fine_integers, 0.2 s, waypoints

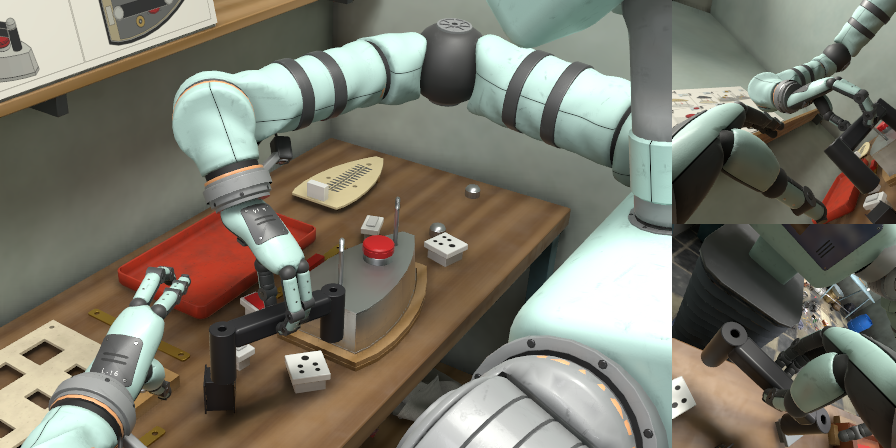R 414 24 140, 0 0 -100, -94 33 0, 18, tips 13 25 104, 20 55 105, 5 55 104. L 448 139 165, 34 -78 -53, -22 48 -85, 81, tips 13 10 103, 18 -89 104, 3 -90 105. Base. Camera -43 596 650, 50 -72 -49, -82 -58 3
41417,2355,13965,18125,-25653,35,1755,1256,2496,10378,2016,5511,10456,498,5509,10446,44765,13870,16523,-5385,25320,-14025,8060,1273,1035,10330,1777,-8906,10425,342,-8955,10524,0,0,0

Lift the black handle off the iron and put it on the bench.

41320,2850,8719,18950,-25122,-94,301,1460,4542,9635,1878,4485,10145,455,4471,10034,44710,13777,16601,-5390,25283,-14031,8060,1269,1032,10331,1784,-8905,10426,341,-8954,10524,-2,-1,1
